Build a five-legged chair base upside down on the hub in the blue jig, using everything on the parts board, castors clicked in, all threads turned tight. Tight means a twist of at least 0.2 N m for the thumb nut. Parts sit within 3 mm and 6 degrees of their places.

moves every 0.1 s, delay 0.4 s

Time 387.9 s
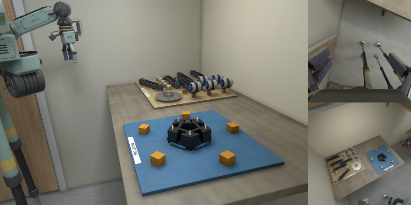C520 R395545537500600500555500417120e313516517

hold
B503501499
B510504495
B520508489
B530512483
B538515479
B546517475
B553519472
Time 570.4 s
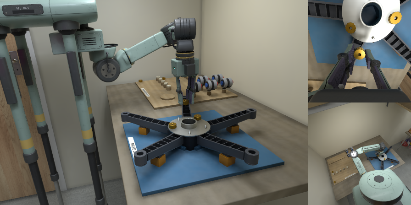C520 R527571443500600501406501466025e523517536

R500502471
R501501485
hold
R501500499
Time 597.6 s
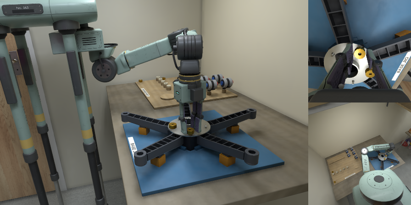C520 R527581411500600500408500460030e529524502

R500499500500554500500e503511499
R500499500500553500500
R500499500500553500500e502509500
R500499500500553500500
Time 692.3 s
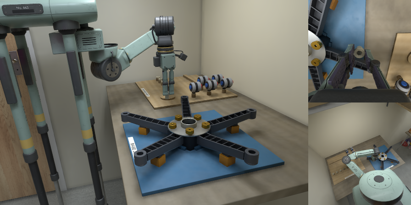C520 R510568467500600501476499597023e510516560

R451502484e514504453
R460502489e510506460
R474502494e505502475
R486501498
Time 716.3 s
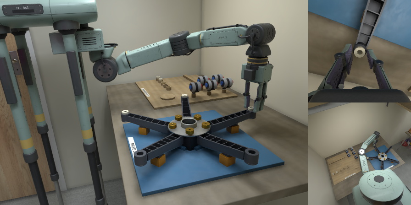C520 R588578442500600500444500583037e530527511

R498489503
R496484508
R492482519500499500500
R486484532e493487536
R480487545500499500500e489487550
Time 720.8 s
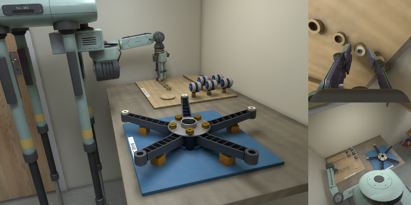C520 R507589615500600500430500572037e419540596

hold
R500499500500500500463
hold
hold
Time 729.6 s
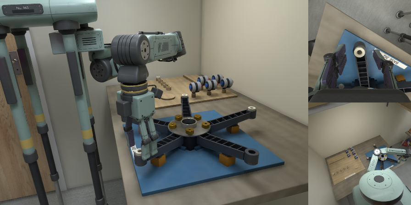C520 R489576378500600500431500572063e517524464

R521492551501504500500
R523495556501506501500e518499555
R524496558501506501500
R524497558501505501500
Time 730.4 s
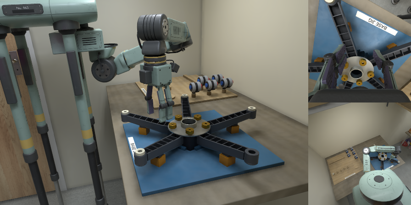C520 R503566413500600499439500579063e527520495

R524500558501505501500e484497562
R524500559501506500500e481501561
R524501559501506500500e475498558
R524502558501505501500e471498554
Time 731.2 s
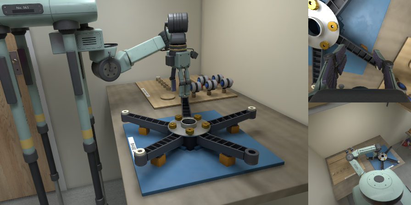C520 R524566464499600500453500588063e520524549

R524505558501505500500e467503531
R524506557501506500500e467497525
R524507556501506499500e470499521
R522507555501505499500e476508518
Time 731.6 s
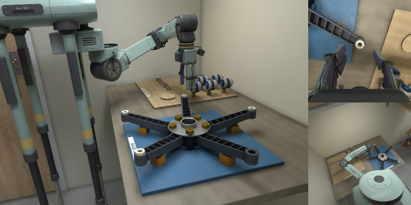C520 R535568490499600501461499592063e505525570

R520508549501504500500e482510514
R516508537501503500500e485498508
R510505523501503499500e489490503
R505502512e494494501
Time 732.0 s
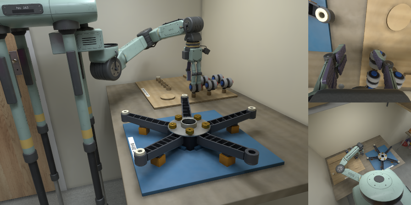C520 R545570516499600501469498595063e490525582

hold
hold
R500500499
hold
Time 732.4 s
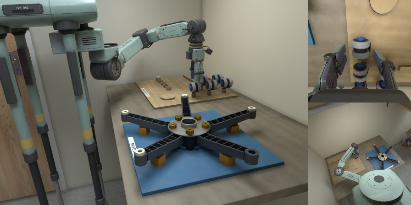C520 R550573530499600502474498596063e483526587

R500503500
R499506500
R499512499
R499518499501500500500
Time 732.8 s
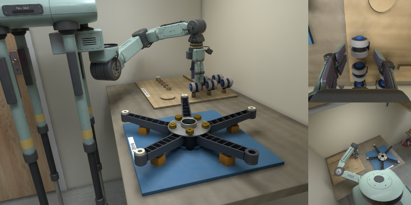C520 R551573531499600502474498596063e482526587

R499518499
R500512500
R500506500e499500501
hold
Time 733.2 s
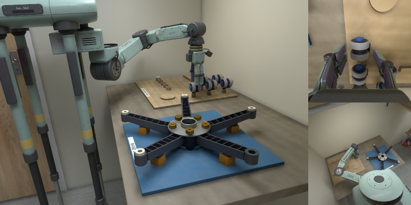C520 R550577531499600502473497596063e482527587

R499501500
hold
R500500500
R501499500500500500460
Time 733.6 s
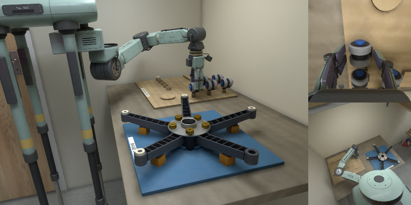C520 R550582531499600503474497596063e483530588

R500500500500500500460
R500500500500500500460
R500500500500500500460
R500500500500500500460
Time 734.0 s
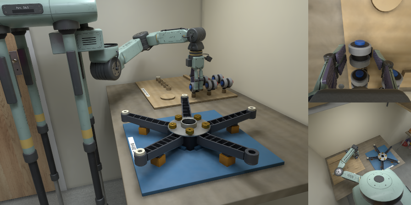C520 R550582531499600503474497596063e482529588

R500500500500500500490
R500500500500500500490
R500500500500500500490
hold
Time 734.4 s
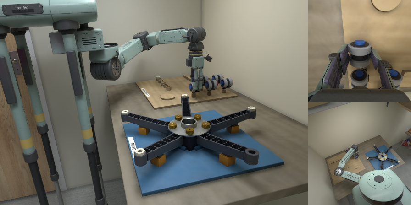C520 R550582531499600503473497596049e482529588

hold
R500499500
R500496500
R500490500
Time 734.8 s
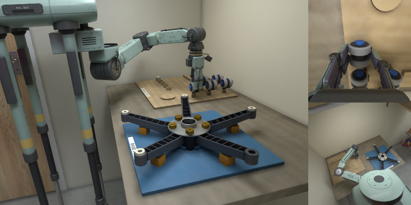C520 R550582531499600503473497596049e482529588

R500485499
R498481497500502500500
R493478493500505500500e498488497
R485477486500510500500e497487497
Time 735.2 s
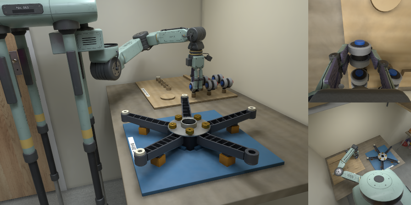C520 R550581531499600503473497596049e482529588

R476478477500516500500e498491498
R468480469499522501500e501495498
R461482463499527501500e504495496
R460482458499529501500e511494492
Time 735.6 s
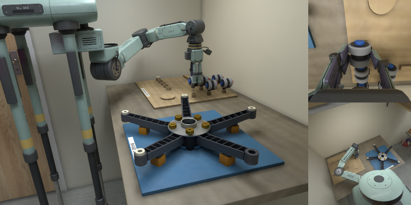C520 R548572528500600503479497598049e482526587

R464483455499529501500e519494487
R470484451499530501500e528492479
R476486447499530501500e535490471
R481488445499529501500e539490465
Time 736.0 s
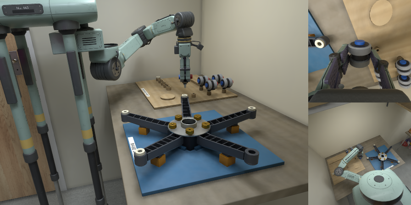C520 R533563514501600503514497599049e482522586

R481489443499530501500e540491459
R479491445499529501500e537491456
R475494446499529501500e534492454
R470496449499530500500e530493452
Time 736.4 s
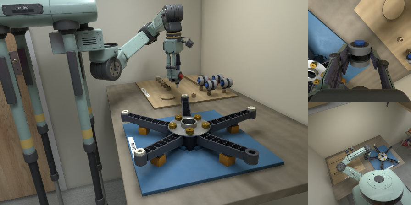C520 R521557492501600502556498583049e493518577

R466497452499530500500e526494452
R460497459499529501500
R454498467499529501500e525510450
R449499477499529501500
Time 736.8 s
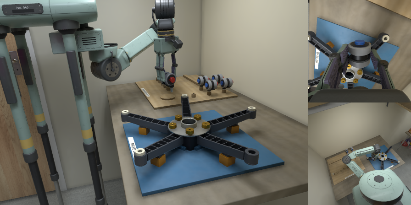C520 R511553468501600501586499550049e510514558

R445500486500528501500
R447500493500526501500e507497463
R452501498500524501500e508505461
R465501500500518502500e509513464
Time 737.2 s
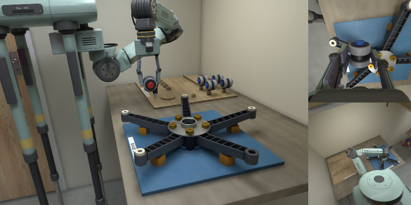C520 R492552451501600500600499507049e521513536

R478501501500512502500
R489500501500506501500
R496500501
R499500500
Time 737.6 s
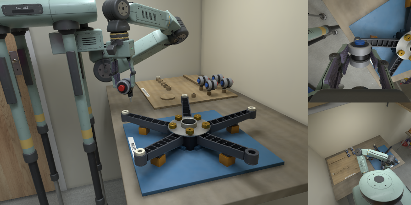C520 R470552449501600500595499470049e525514518

hold
hold
R500501500
R500503500501501500500
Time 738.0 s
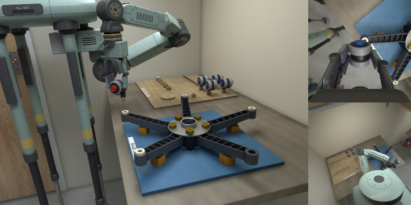C520 R466553449499600500592501462049e527517512

R500505500
R500506500
R500507500
R500508500
R500508500
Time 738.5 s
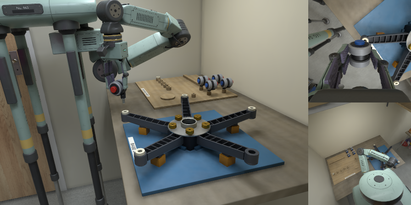C520 R466554449499600501592501461049e527517511

R500508500
R500508500
R500508500e500500503
R500508500e500500503
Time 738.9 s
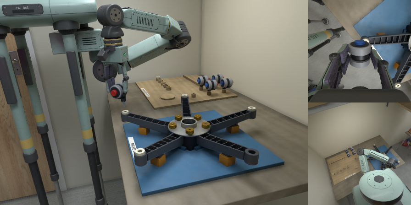C520 R466557449499600501592501461049e528518511

R500508500
R500507500
R500505500
hold
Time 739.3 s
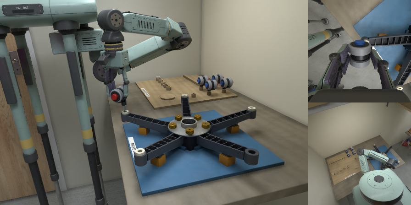C520 R466561449499600501592501461049e528520511

hold
hold
R500502500
R500504501
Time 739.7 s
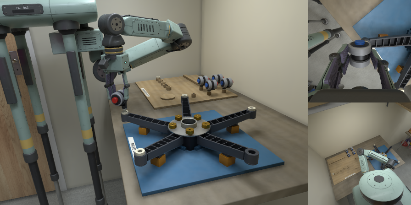C520 R466564449499600501592501461049e529521511

R501504502
R502504503
R501505503
R500507502
R500510501
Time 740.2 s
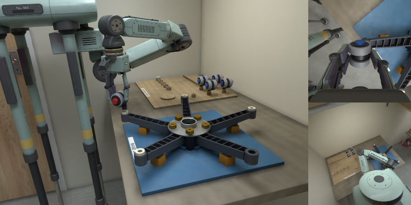C520 R466565449499600501592501461049e529522512

R501513501
R501516501
R501517501
hold
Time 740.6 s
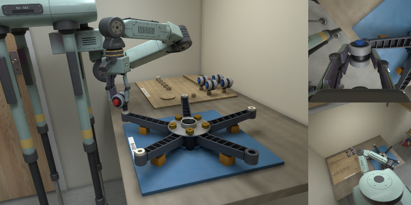C520 R466566450501600500592499461049e529523513

R502516501
hold
hold
R502513501
R502510501e500500502
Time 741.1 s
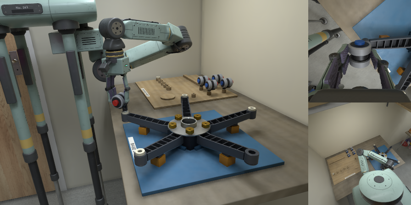C520 R466567450500600500592500461049e529524513

R502505501
R501501501
R501498501
R501496501
hold
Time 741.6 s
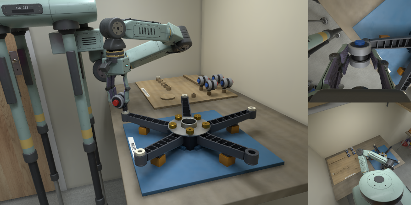C520 R466567450499600500592501461049e529524513

R500497500
hold
hold
R500498500500499497523
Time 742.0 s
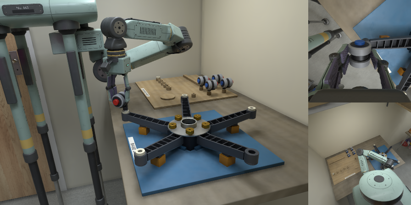C520 R467566450497600501592503461049e530524513

R500499500
R500500500
hold
hold
R500501500
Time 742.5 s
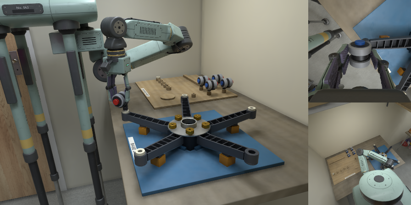C520 R467566450498600501592502461052e529524513

hold
hold
R500496500
R500491500
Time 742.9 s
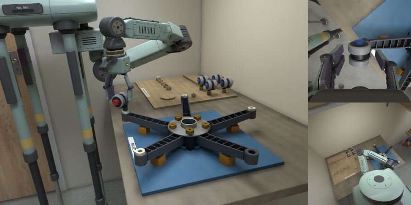C520 R467566450500600501592501461072e529523513

R500484500
R503479500500499500500e496490504
R513478499500494500500e496491511
R524481499500489500500e498497517
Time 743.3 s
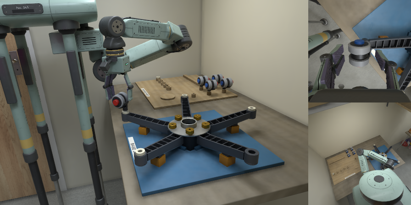C520 R467565450500600501592500461072e529523512

R539488499500483500500e499502528
R551496502500477500500e498507535
R557501510500474499500e496509541
R559502518500472499500e492509545
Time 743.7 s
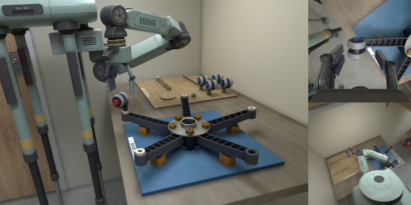C520 R470556450500600501594500467072e528519514

R554504529500472499500e484503552
R548505539500471498500e474495561
R541505549500471498500e469499562
R534506554501472499500e466503558
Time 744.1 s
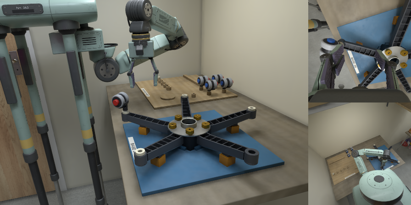C520 R493554453499600500600501502072e526522529

R530508558501471499500e455495557
R528508558501471499500e453496551
R530509555501471499500e460504541
R534510552501472499500e469509530
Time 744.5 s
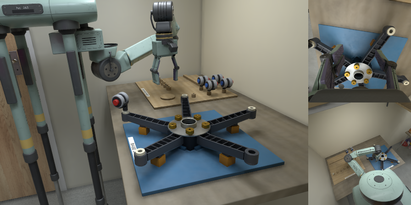C520 R513556471500600500590500544072e517523554

R541511547501472499500e476506521
R546512543501472500500e478489511
R549513541501472500500e485486505
R550513540501473499500e496495501
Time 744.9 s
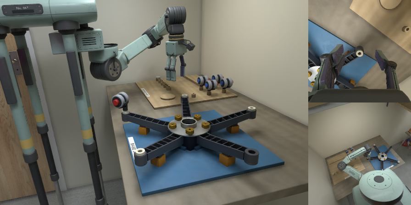C520 R526560496500600501562499578072e498523575

R550514539501473499500e504502498
R549514538502473499500e508504496
R544513534501476498500e511504494
R538512528501479498500e511504494
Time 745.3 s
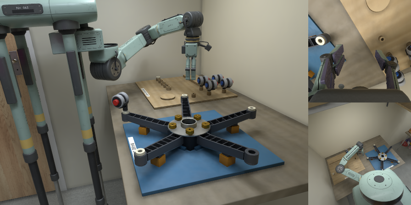C520 R546565515499600501524499597072e489522582

R528509520501485499500e509504495
R517506511501491499500e507502496
R508503504
hold
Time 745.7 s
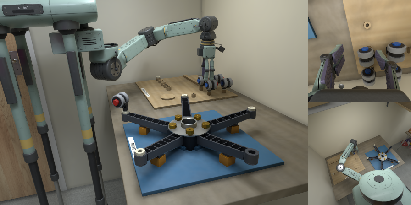C520 R566571532498600502486498599072e491523580

hold
R500500499500500500500
R500500499500500500491
R500504499
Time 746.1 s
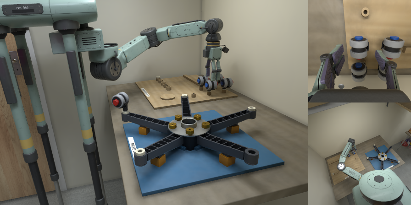C520 R572573537499600503474497596072e494524579

R500509499
R499515499
R499519499
R500516500
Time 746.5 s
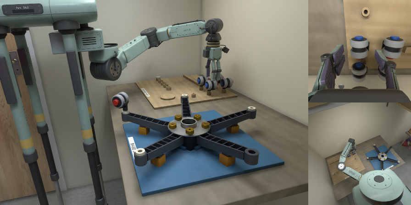C520 R572573537499600503474497596068e495525579

R500510500
hold
R500501500
hold
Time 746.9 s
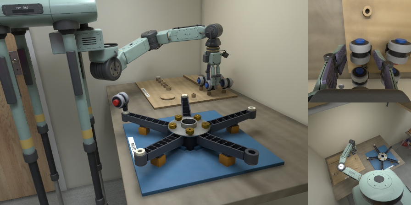C520 R572580536499600503474497596063e495528580

hold
R500500500500500499460
R500500500500500499460
R500500500500500500460
R500500500500500500460
R500500499499500500460e500497499
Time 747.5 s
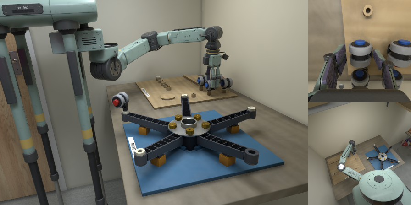C520 R572582536499600503474497596063e495529580

R500500499499500500490
R500500499500500500490
R500500499500500500490
R500498499
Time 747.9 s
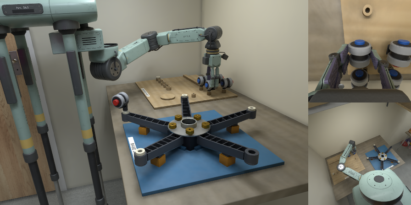C520 R572582537500600503474497596049e494529580

R500496499
R500490499
R500484499
R501480495499499500500
